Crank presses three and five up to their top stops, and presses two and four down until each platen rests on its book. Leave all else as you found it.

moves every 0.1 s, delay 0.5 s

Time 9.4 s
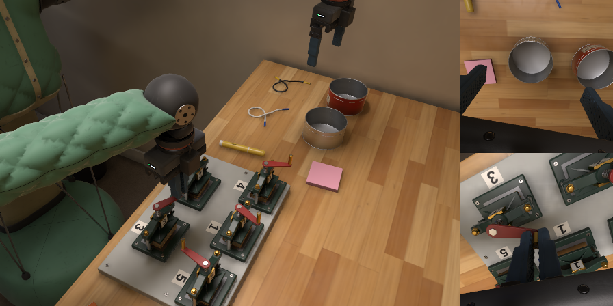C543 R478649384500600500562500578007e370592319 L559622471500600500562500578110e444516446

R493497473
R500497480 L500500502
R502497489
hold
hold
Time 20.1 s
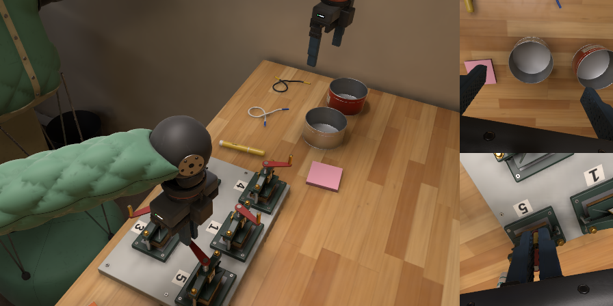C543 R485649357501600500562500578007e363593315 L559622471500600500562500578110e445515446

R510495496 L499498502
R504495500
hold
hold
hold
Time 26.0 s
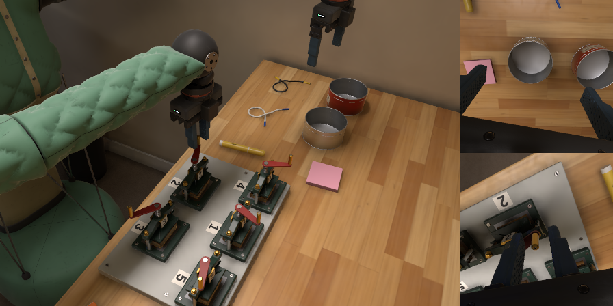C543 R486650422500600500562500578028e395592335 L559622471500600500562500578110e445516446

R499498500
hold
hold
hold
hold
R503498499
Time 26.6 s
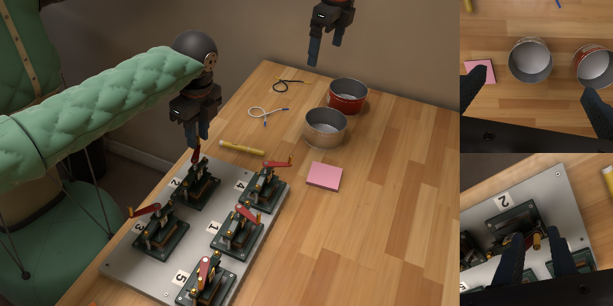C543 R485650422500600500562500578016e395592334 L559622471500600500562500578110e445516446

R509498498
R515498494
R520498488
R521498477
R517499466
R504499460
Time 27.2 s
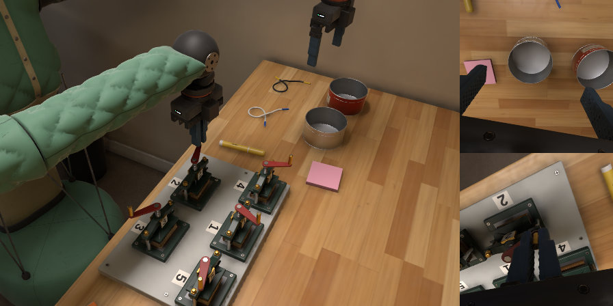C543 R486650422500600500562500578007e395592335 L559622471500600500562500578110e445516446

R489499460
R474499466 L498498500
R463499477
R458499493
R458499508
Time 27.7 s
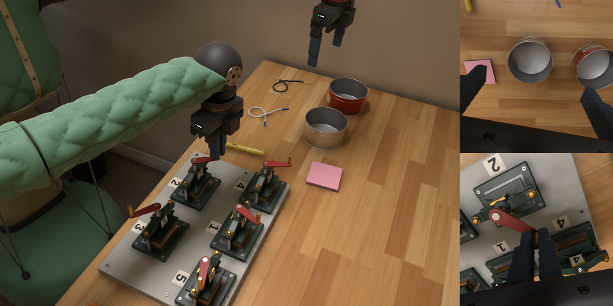C543 R497650409500600500562500578007e396593335 L559622471500600500562500578110e445516445

R465499523e490501494
R474499535
R489499541 L500499502
R504499543
R519499537
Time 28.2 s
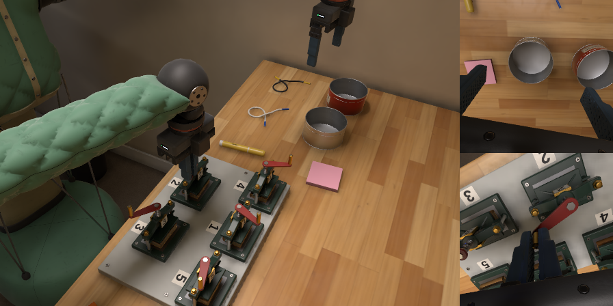C543 R480650397500600500562500578007e380593324 L559622471500600500562500578110e445516446

R531499529
R539499514 L499499500
R542499498
R536499482
R527499469
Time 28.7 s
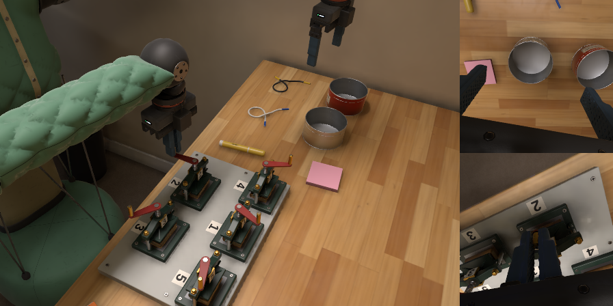C543 R474650416500600500562500578007e383593326 L559622471500600500562500578110e444516446

R514499461e492502493
R498499457
R482499461
R469499470
R461499484
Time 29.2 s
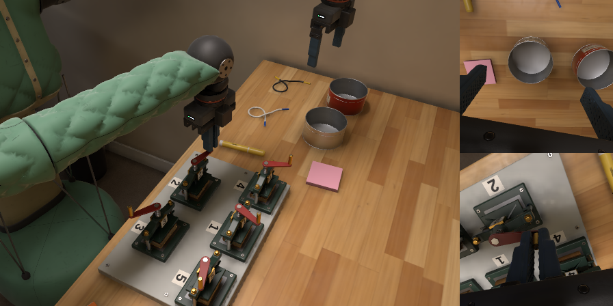C543 R494650417499600500562500578007e397594336 L559623471500600500562500578110e444517445

R455499498 L499498501
R459499515
R468499528
R481499537 L500499501
R494499543e523500514
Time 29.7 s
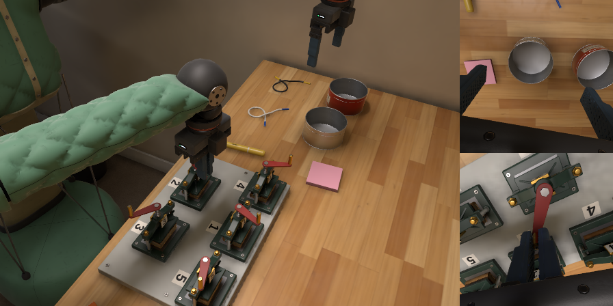C543 R490651398500600500562500578007e386593327 L559622471500600500562500578110e445516445

R510499542
R524499535
R535499523
R541499508 L500499500
R539499491
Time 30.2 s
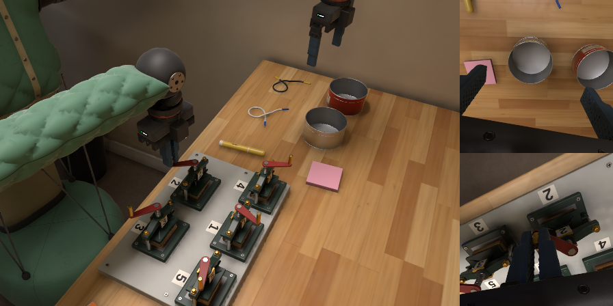C543 R472651409500600500562500578007e379594323 L559622471500600500562500578110e445516445

R533499477
R521499465 L497497500
R507499459
R491499458
R477499464
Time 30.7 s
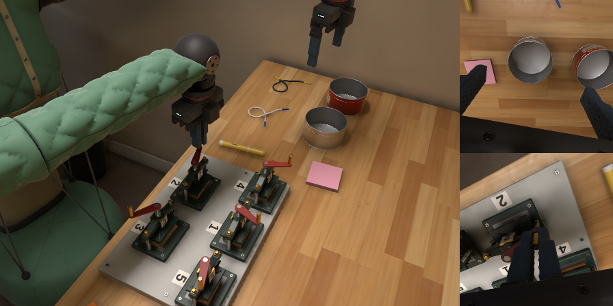C543 R488651421500600500562500578007e395593335 L559622471500600500562500578110e445516445

R465499476
R458499489e470502480 L498498501
R457499506e479501487
R462499521e487503492
R473499533
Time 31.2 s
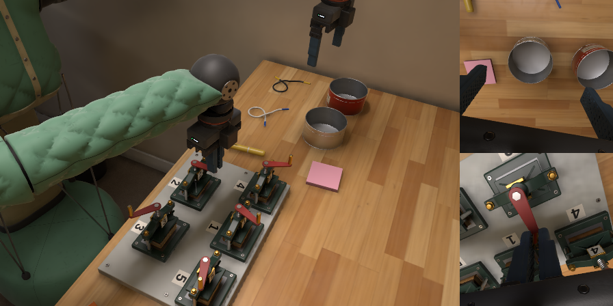C543 R495651403500600500562500578007e391594332 L559622471500600500562500578110e444516445

R487499539 L501499501
R502499541
R516499540
R529499531
R538499518 L499499501
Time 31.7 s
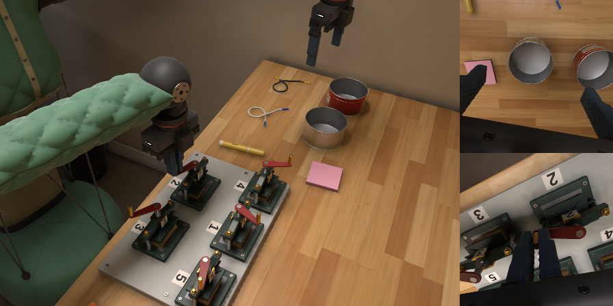C543 R473652403501600500562500578007e377594322 L559622471500600500562500578110e444516445

R540499500 L499499500
R539499485
R529499471
R516499462e493501494
R500499458e483501486
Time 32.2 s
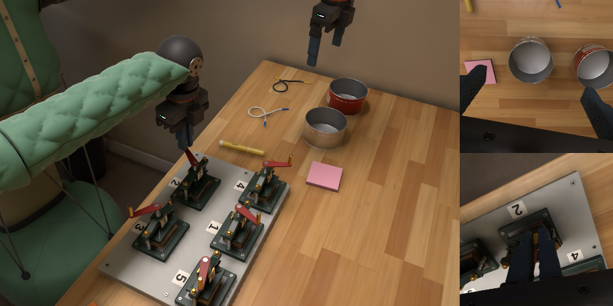C543 R481652421500600500562500578007e391594331 L559622471500600500562500578110e445516445

R485499459
R471499468
R461500480
R459500495
R464499508 L499498502
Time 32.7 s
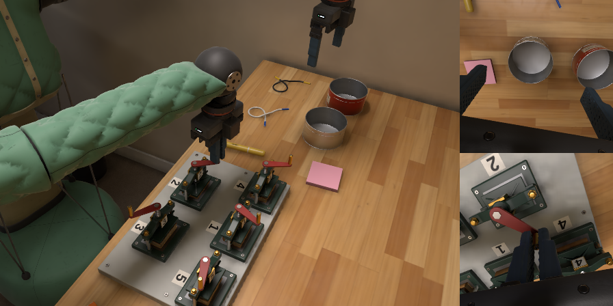C543 R497652409500600500562500578007e396594335 L559622471500600500562500578110e444516445

R475499513
R484499513
R491499509
hold
hold
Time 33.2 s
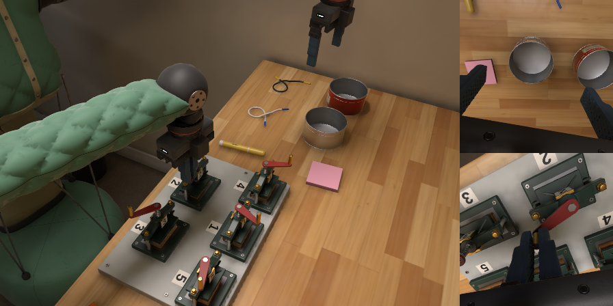C543 R480652397500600500562500578007e380594324 L559622471500600500562500578110e444516445

hold
R498499501
R496499503
R495499505
R496499505
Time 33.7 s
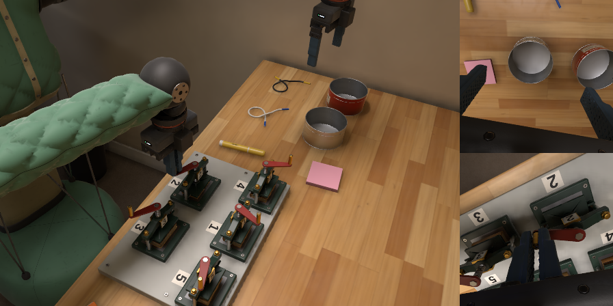C543 R474652402500600500562500578007e377594322 L559622471500600500562500578110e445516445

R496499505
R496499506
R496499506 L499499500
R496499506
R496499507
R499498501500500500500
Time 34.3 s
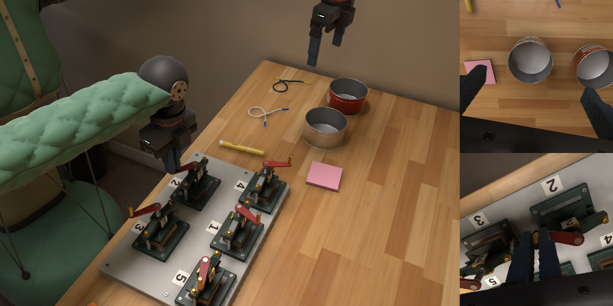C543 R473652403500600500562500578007e377594322 L559622471500600500562500578110e445516445

R499499499
hold
hold
hold
hold
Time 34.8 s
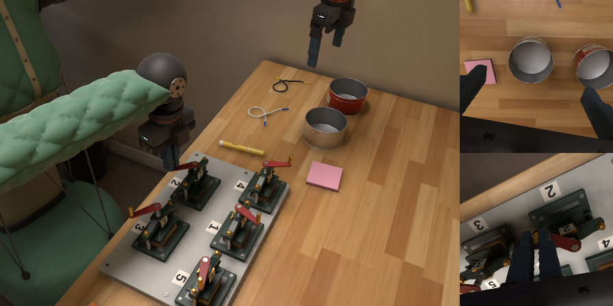C543 R472652405500600500563500578007e378594322 L559622471500600500562500578110e445516445

R498499500500500500521
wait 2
R499498501
hold
R500495501
R499490501
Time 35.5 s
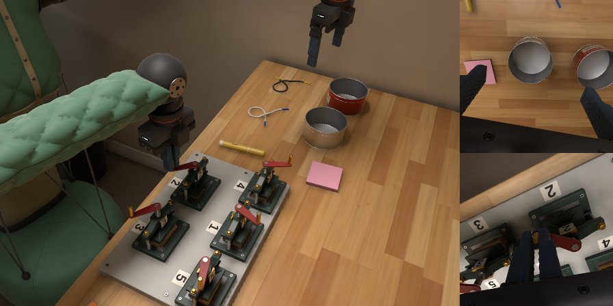C543 R472652405500600500562500578007e378594322 L559622471500600500562500578110e445516445

R499483501
R500477501
R509474501
R522475501
R534482502
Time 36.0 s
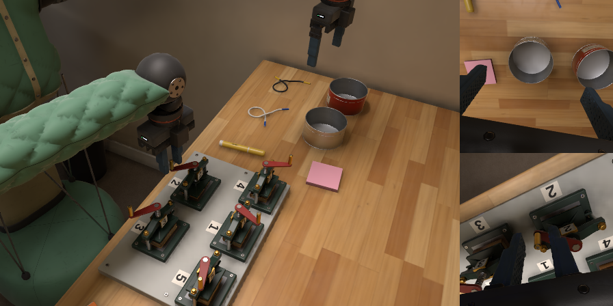C543 R472652405500600500562500578028e377594322 L559622471500600500562500578110e445516445

R542490502
R546496502
R546498502
R546498503
R546498502
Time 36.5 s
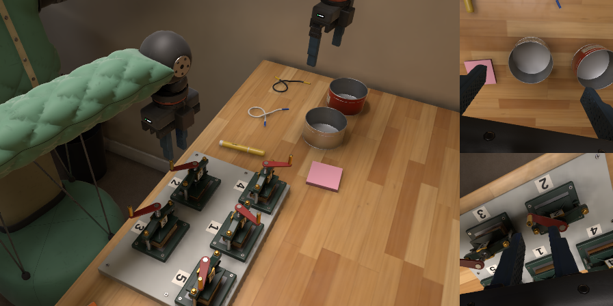C543 R475642405500600500562500578028e381589324 L559622471500600500562500578110e445516445

R546499502
R546499502
R544501501
R540503501
R533508501
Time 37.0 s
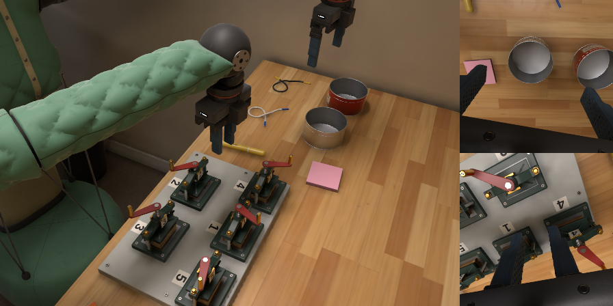C543 R502638406499600500563500578028e397588337 L559622471500600500562500578110e445516445

R525514500
R514517499
R505517500
R500514499
R499510500
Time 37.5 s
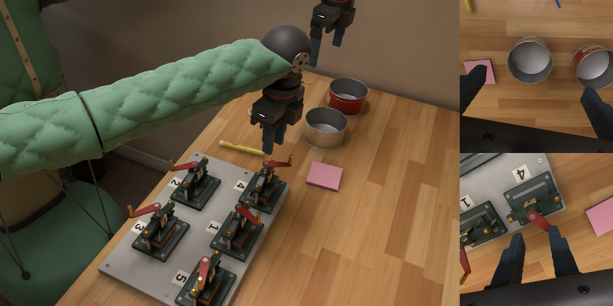C543 R527639407499600500562500578028e413589352 L559623471500600500562500578110e444516445

R498505501
R498501501
hold
hold
R499499499500500500472
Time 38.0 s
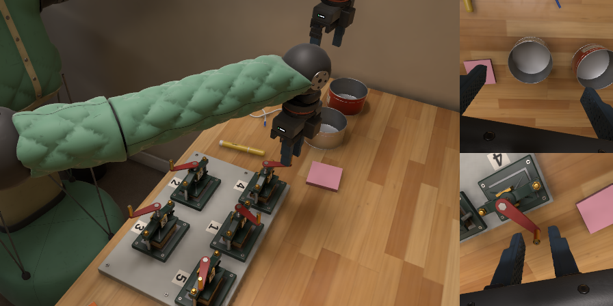C543 R535647407500600500562500578028e418593358 L559622471500600500562500578110e444516445

hold
hold
hold
hold
hold
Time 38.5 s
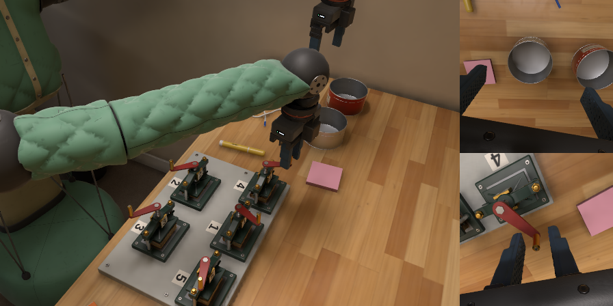C543 R535650407500600500562500578028e418594358 L559622471500600500562500578110e444516445

R498498499
R497498493
R495498486
R490498479
R482498476
R471498478
R462498485e477503474
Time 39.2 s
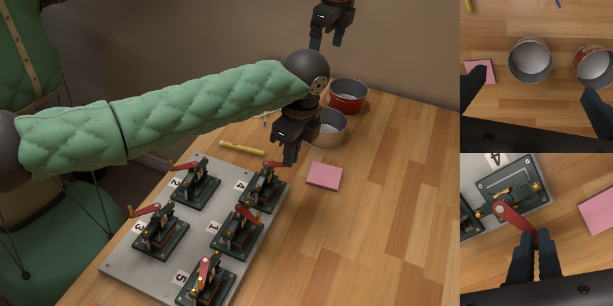C543 R535650407500600500562500578007e418594358 L559622471500600500562500578110e444516445

R459498500e479501478
R461498513
R468498527
R479498535
R494498541 L499499500
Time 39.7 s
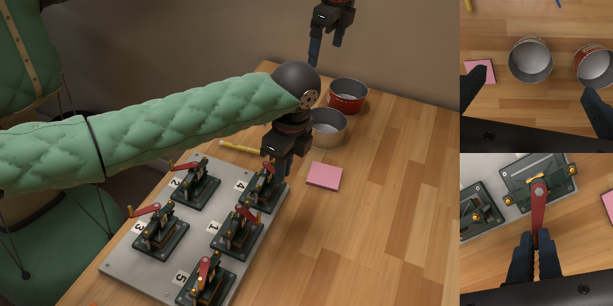C543 R530650397500600500563500578007e409594348 L559623471500600500562500578110e444516445

R508498541
R522498534
R532498524
R539498509 L499499500
R540498494
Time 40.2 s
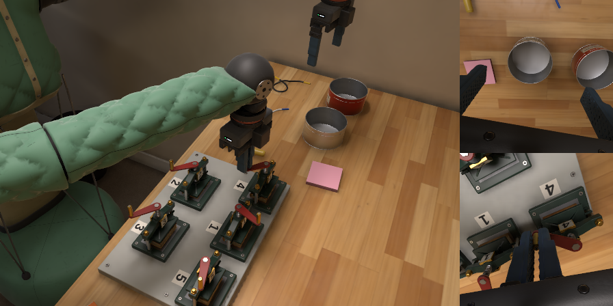C543 R510650405501600499562500578007e401593340 L559622471500600500562500578110e445516445

R533498478
R523498467
R510498459
R496498458
R480499461
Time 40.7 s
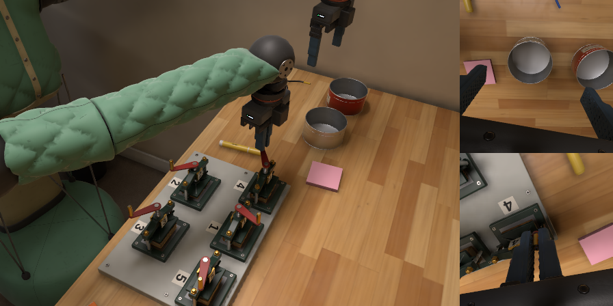C543 R523651420500600500562500578007e415594355 L559623471500600500562500578110e444517445

R468499471
R460499485
R458499499 L499498501
R461499515
R469499526
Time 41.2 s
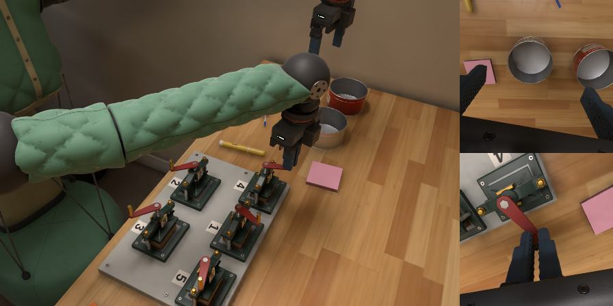C543 R535651405500600500562500578007e416594355 L559623471500600500562500578110e444516445

R481499536
R494499541 L499499501
R510499539
R522499535
R533499522
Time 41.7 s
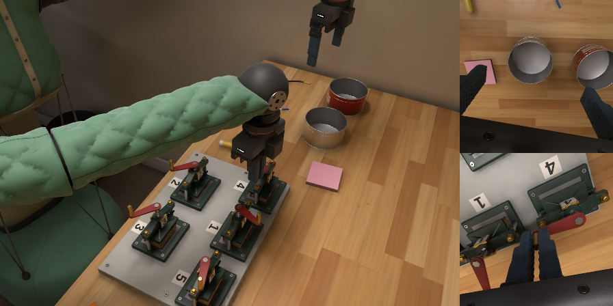C543 R516651396501600500562500578007e402594340 L559622471500600500562500578110e444516445

R539499508 L499499499
R540499492 L499498499
R534499478
R522499467
R509499460
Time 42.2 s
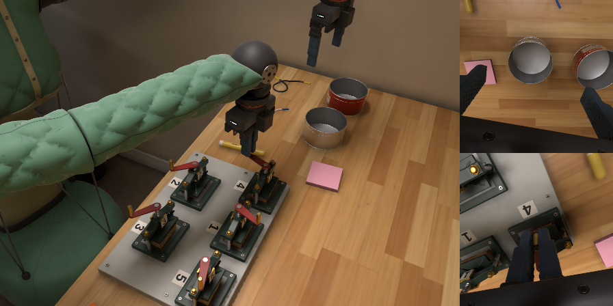C543 R515651417500600500563500578007e409594348 L559622471500600500562500578110e444517445

R494499457
R480499461
R467499472
R460499484
R457499500
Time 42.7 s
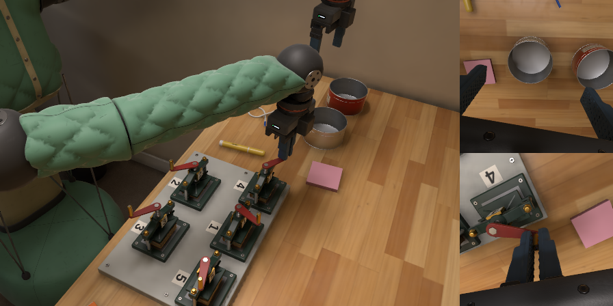C543 R534651412500600500562500578007e418595359 L560623471500600500562500578110e444517445

R460499515
R469499528e495501495
R481499536 L499499501
R495499541
R509499540
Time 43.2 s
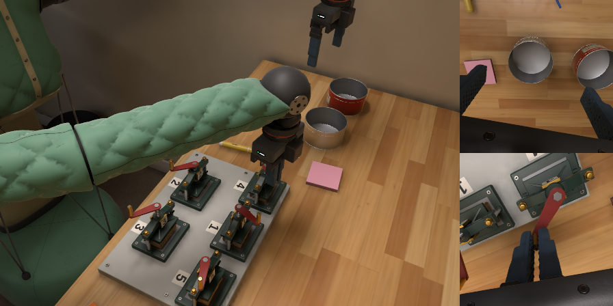C543 R523652395501600500562500578007e406595345 L559622471500600500562500578110e444516445

R524499534
R534499522
R539499506 L499499500
R538499492 L499498499
R529499481
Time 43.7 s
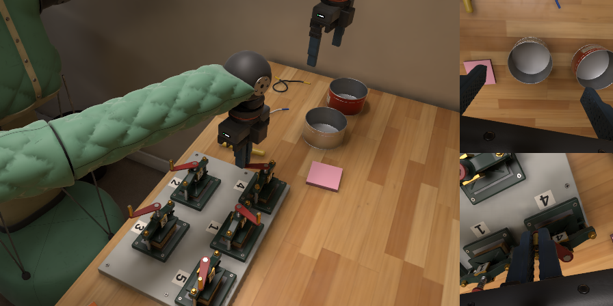C543 R510652408501600500562500578007e404594342 L559622471500600500562500578110e444517445

R519499477
R510499480
R503499486 L498498500
R500499493
hold
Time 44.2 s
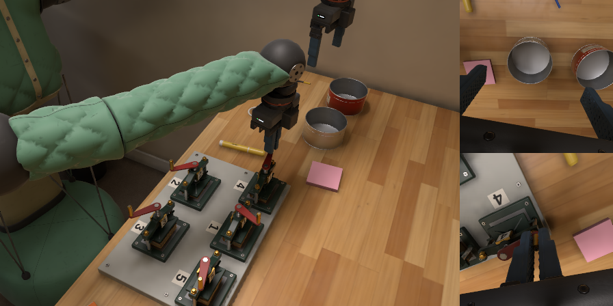C543 R528652418500600500562500578007e417595357 L559623471500600500562500578110e444517445

hold
R499499499
R499499496 L498498500
R499499495
R499499494
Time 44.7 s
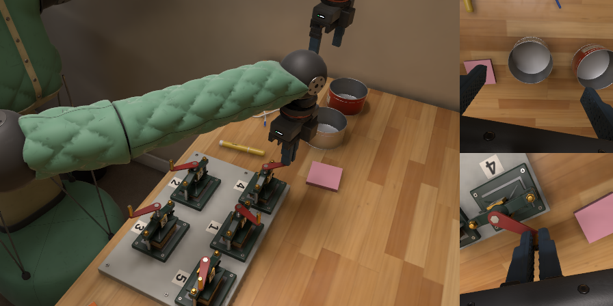C543 R534652410500600500562500578007e418595359 L559622471500600500562500578110e444517445

R499499494 L499498500
R498499494
R498499494
R498499494
R498499494
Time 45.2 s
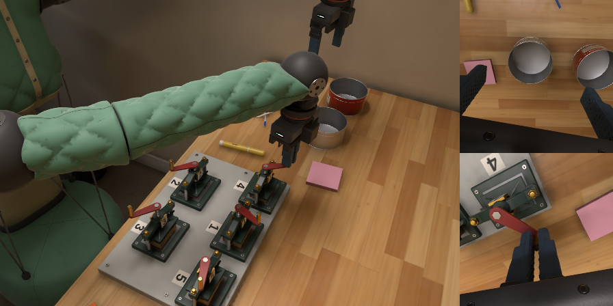C543 R535652409500600500562500578007e418595359 L559623471500600500562500578110e444517445

R497499493
R497499491
R499498500500500500500
L498498500
hold
